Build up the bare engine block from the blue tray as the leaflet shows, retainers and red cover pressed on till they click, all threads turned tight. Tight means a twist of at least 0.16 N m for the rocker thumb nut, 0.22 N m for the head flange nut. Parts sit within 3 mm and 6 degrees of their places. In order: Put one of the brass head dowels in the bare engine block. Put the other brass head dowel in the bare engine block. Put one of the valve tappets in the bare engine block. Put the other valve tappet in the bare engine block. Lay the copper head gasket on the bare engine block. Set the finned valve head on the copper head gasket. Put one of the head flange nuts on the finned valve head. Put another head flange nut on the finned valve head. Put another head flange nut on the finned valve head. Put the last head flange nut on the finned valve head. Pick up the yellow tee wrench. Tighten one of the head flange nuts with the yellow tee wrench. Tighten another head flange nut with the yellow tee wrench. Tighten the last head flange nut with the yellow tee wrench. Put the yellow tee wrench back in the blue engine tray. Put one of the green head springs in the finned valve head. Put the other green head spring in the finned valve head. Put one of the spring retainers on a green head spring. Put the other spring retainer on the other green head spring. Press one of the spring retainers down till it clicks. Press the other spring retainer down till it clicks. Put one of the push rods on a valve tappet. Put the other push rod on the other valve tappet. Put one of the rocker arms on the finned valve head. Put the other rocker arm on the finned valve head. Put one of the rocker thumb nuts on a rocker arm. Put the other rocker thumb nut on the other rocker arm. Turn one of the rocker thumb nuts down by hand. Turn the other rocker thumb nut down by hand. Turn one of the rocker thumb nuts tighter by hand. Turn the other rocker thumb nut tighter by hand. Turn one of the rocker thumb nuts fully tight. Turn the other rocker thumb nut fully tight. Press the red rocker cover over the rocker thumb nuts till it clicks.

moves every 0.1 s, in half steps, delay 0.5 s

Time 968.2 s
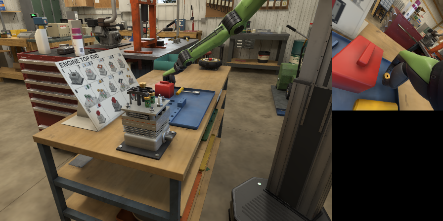C525 R504598549502599512419494559008t515530624i515563625m507544569r490541560e583508522

R501490502500508500500
R500490500500510500500t502510497m500501499r500501500
R500488500500512500500
R499484498500514500500
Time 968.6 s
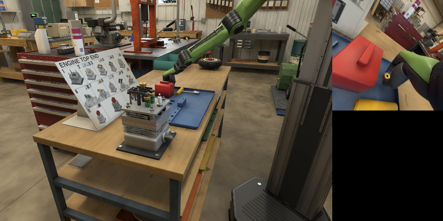C525 R504598549502599512420495560008t515530624i515563625m507544565r490542557e583508523

R500482500500518500500
R500482500500518500500
R500484500500518500500
R500490500500514500500
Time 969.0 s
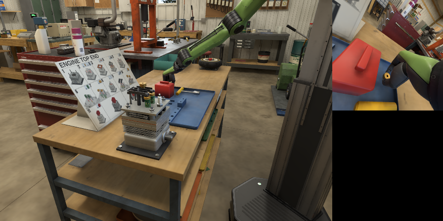C525 R504596549503599512424495564008t515530624i515563625m507544563r490543556e583507523

hold
hold
hold
hold
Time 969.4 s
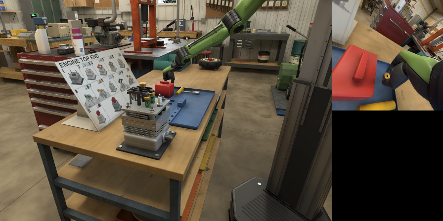C525 R504593549504599511431494572008t516530624i515563625m507545563r490543556e583507524

hold
R500492500500510500500
R498486501500520500500
R497480499500530500500
R499478498500536500500
R500476500500538500500
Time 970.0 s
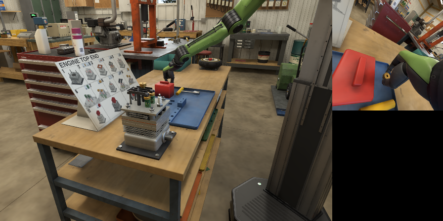C525 R504592549504599511436494577008t516530624i515563625m507545563r490543556e582506523

R499474503500538500500
R499474503500540500500
R500474500500540500500
R502472499502538499500
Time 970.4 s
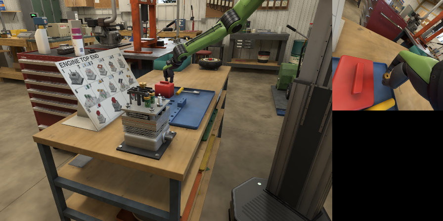C525 R504589549506599510450494586008t516530624i515563625m507545563r490543556e578506521

R500470500502538499500
R501466502500538500500
R497464499499538498500
R494464487497532497500
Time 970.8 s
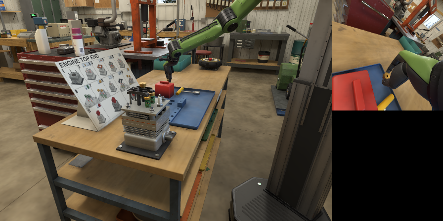C525 R504584549508599508473494596008t516530624i515563625m507545563r490543556e574504518

R488466470494524496500
R480478443489504493500
R471490423485484492500
R467498416483472493500
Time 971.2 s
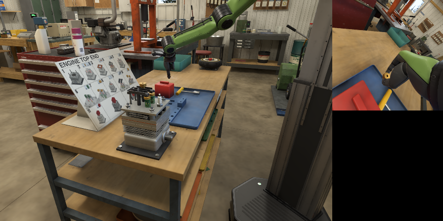C525 R504577549510599505505494600008t516530624i515563625m507545563r490543556e564499513

R468502418484466495500
R469502422486464496500
R473500421486464496500t500510498
R473496421486464496500
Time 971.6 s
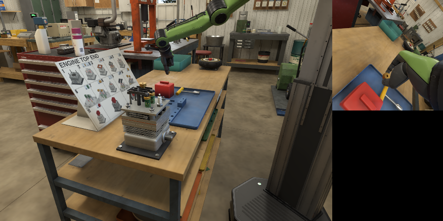C525 R500572540514599498515500599008t516530624i515563625m507545563r490543556e558496507

R472496419487464498500
R474492418487464498500
R476492417487464498500
R476488417489462499500
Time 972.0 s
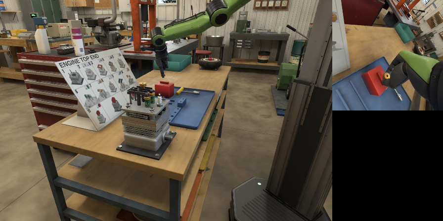C525 R494572523520598491490511599008t516530624i515563625m507545563r490543556e558498501

R478486419490462501500
R481484420490464501500
R480482418490464501500
R482480418490462501500
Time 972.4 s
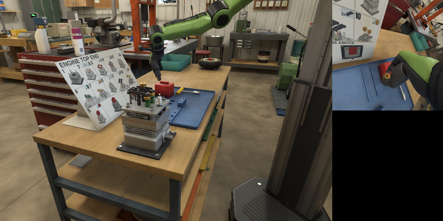C525 R489571508524596488468519593009t515530625i515563625m507545563r490543556e558499497

R485478419492462502500
R485474419493462504500
R487472420493462504500
R489472420493462504500
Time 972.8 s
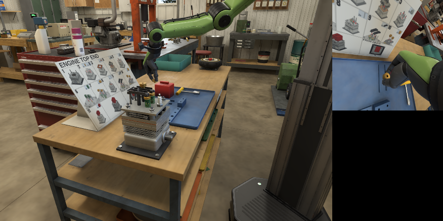C525 R485568491528595488444526579009t515530625i515563625m507545563r490543556e558500491

R490470421496462506500
R490466421496462506500
R492464421496464508500
R494462422497464509500
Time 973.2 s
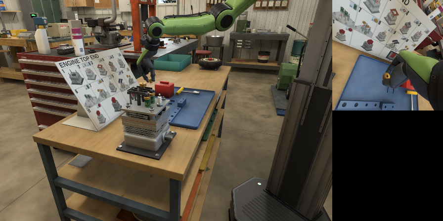C525 R482563473529595491424529558009t515530625i515563625m507545563r490543556e558501484

R495462424497464509500
R495458426497462511500
R498458427497464511500
R500456427499464511500
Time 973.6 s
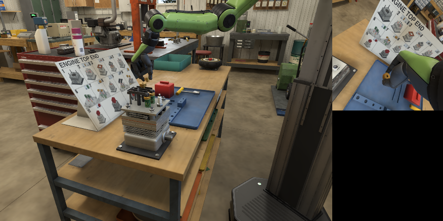C525 R479555455527596496409527530009t515530625i515563625m507545563r490543556e558501476

R500452429500464513500t502511497
R503450430499464515500
R503448432499464515500
R505448431501466516500
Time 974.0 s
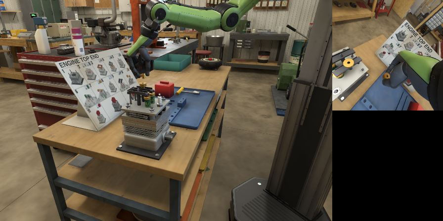C525 R478547440520598501402520503009t515530625i515563625m507545563r490543556e559501469

R506450433501466516500
R506464439501468516500
R504488448501472516500
R504532461500478513500
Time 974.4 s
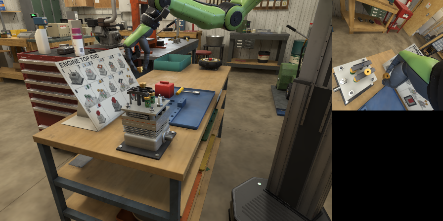C525 R478538427511599505403511480008t515530624i515563625m507545563r490543556e560500464

R504570473501486508500
R504578486499492504500
R504564494
R502534499
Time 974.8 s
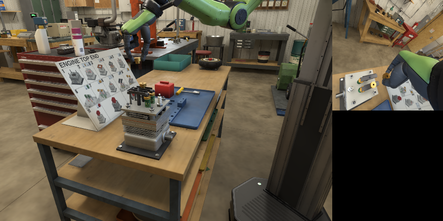C525 R478528413497600507410500457008t515530624i515563625m507545563r490543556e561499458

hold
R502500499
hold
hold
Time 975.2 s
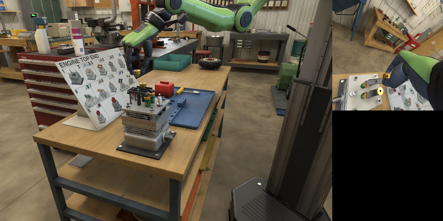C525 R478541407489599507416495446008t515530624i515563625m507545563r490543556e565502456

hold
R500510500
R501520502502498499500
R501516502
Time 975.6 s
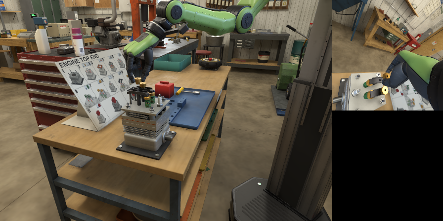C525 R479544407489599506416494446008t515530624i515563625m507545563r490543556e566503456

hold
hold
hold
hold
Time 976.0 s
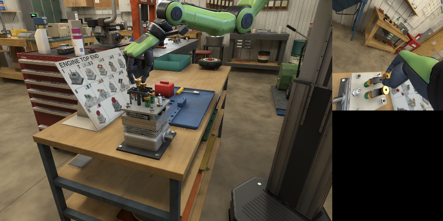C525 R479546407489599507416495446008t515530624i515563625m507545563r490543556e566503456

R500502500
R497506499
R497508499
R500506500
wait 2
R500500500
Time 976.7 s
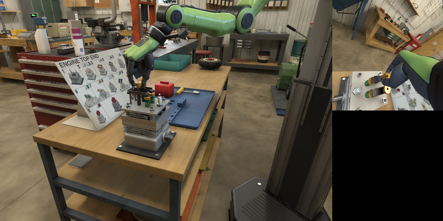C525 R478547407489599507416495445008t515530624i515563625m507545563r490543556e565503456

hold
hold
hold
R500506500
R500510500
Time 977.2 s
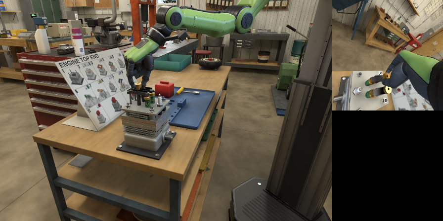C525 R478548407489599507416495445008t515530624i515563625m507545563r490543556e566503456

R502508499
hold
hold
hold
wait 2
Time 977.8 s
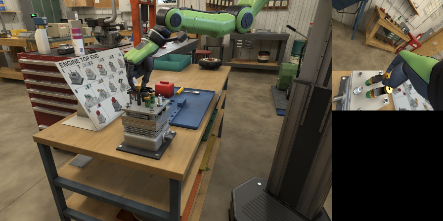C525 R478549407489599507416495445008t515530624i515563625m507545563r490543556e565503456

hold
hold
R501498497
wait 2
Rt501508498i501492498
Rt500503499i500497499
Rt500499500i500501500
Rt500498500i500502500
Rt501497500i500503500
Rt501496500i500504500
Rt500497500i500503500m500500502r500499501
Rm500499506r500498505
R501498502r500499505
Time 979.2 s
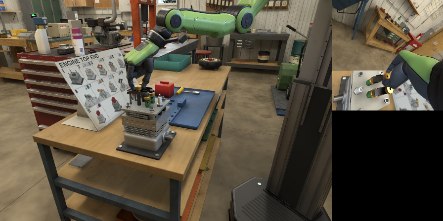C525 R478550407489599507416495445011t515529625i515564626m507545563r490543556e566503456

R501484502m499500506r500499505
R500470500m499500505r500499505
R500476500t500501500m500500505r500499504
R500490500m500500502r500499503
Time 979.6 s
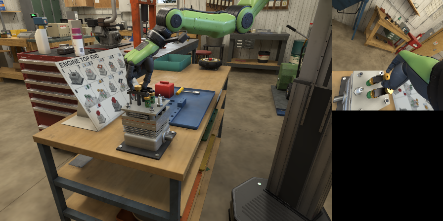C525 R479549407489599507416495445016t515525625i515568626m507545563r490543556e566503456

Rm500500502
hold
hold
R500490500
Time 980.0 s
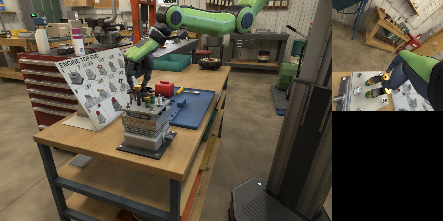C525 R478545407489599507416495445016t515525625i515569626m506543571r490541564e565503456

R500482500
R500484500498502501500
hold
R502500499500500500500
hold
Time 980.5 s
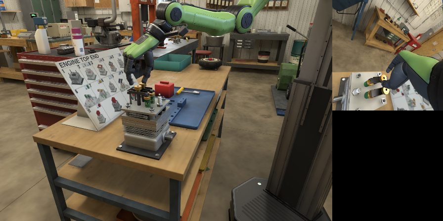C525 R479545407489599507416495445015t515526625i515569626m506543574r490540566e565503456

hold
R500500500t515506500i500511501m500500505r500500501
Rt539524492i501536497m498511532r500499516
Rt549543477i504556485m497554551r497525547
Rt534556462i508558473m498598528r493576547
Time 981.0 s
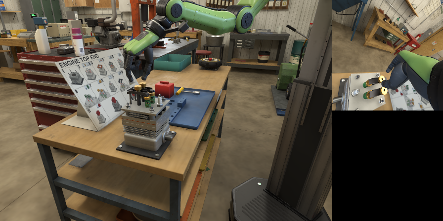C525 R479542407489599506416494446015t515526625i515569626m506543574r490540566e565503456

Rt501557456i509535477m500595492r493597516
Rt487537471i507516486r496577482
Rt489515489i504502498m501510492r500525486
Rt499498502i499493507m500494505r500505495
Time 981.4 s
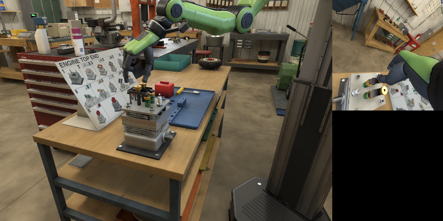C525 R479542407489599506416494446019t555548617i516605622m504557611r490541589e565503456

Rt498486510i492463525m499455520r501475514
Rt490473513i491431527m500413501r503433511
Rt478462507i495422514m502410464r506409477
Rt468457495i499449502m503446454r506433452
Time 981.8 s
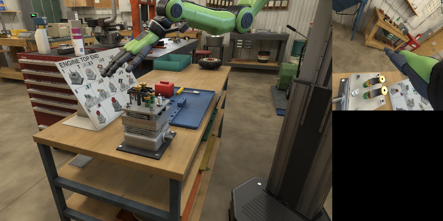C525 R479542407489599506416494446028t559602575i526641599m504650606r483640603e565503456

Rt476469493i500480497r503473455
Rt486483497i500495499m501497491
Rt494495499m500499494r500500493
Rt497497498i500495498m500500495
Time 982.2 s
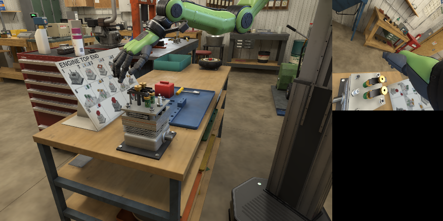C525 R479542407489599506416494446000t547576588i517573629m504559609r487566612e565503456

R505502503497506497500t498498499i500496499
R511506509496512493500t499499499r500500499
R517510513493516490500
R519510515492520488500
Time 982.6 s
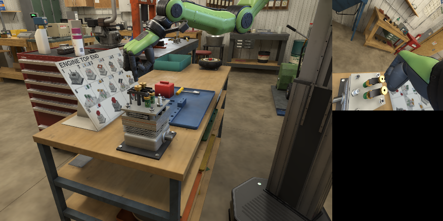C525 R479542407489599506416494446000t523546582i517552626m506543578r490540568e565503456

R517508513493518490500
R514506510494514494500
hold
R503500501499502498500
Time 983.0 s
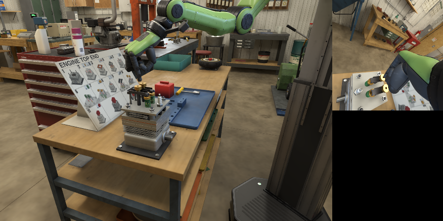C525 R480543408493600505413496451000t521544581i517547624m506543575r490540566e566503457

hold
hold
hold
R499510498
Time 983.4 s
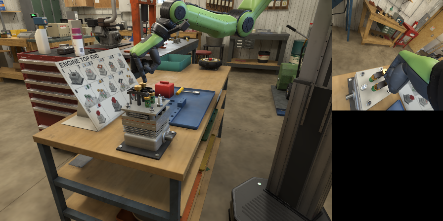C525 R484545410499600499408499462000t521544581i517547624m506543575r490540566e568506459

R497520499
R497524499502498499500
R495522497
R490514495
R482504491
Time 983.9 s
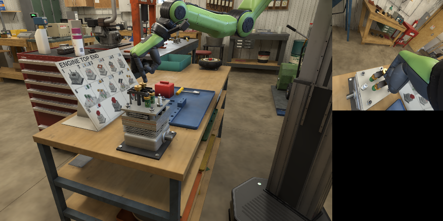C525 R484545410500600499408500462000t521544581i517547624m506543575r490540566e568506459

R488498487498498501500
R494496481499496503500i499503501
R491496480
R488498481500498500500i499507503
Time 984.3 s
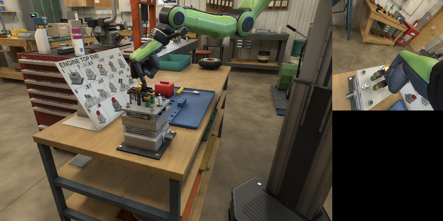C525 R483550410501600500408501461000t521544581i517547624m506543575r490540566e568505459

R482500485i498509503
R479500492i498510504
R479500500i498510504
R479500507i498509503
